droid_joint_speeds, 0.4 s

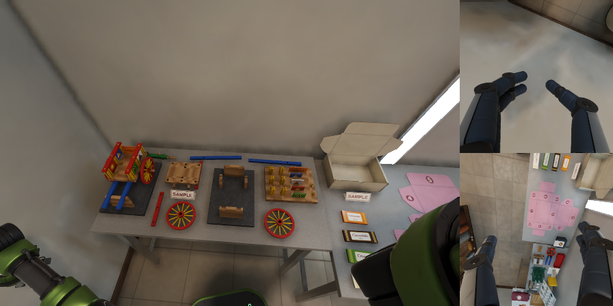R joints 83 108 12 -45 -116 -105, 95 -881 1518, 0 -1 -100, 100 0 0, 126, tips 0 -75 146, 12 74 147, -12 74 147. L joints 49 7 100 -29 -105 -50, 368 616 933, 33 35 -88, -94 6 -33, 30, tips 0 24 146, 12 -23 147, -12 -23 147. Torso joints 713. Base. Head -10 51. Camera 107 -15 1713, 61 -11 -78, -17 -98 0

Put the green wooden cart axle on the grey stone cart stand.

[0.00, -0.01, 0.01, 0.00, -0.01, -0.01, 0.00, 0.000, 0.000, 0.000, 0.000, 0.000, 0.000, 0.000, 0.000, 0.000, 0.00, 0.00, -0.01, 0.00, 0.01, 0.01, 0.76, 0.000, 0.000, 0.000, 0.000, 0.000, 0.000, 0.000, 0.000, 0.000, 0.100, 0.000, 0.000, 0.000, 0.00, 0.00]
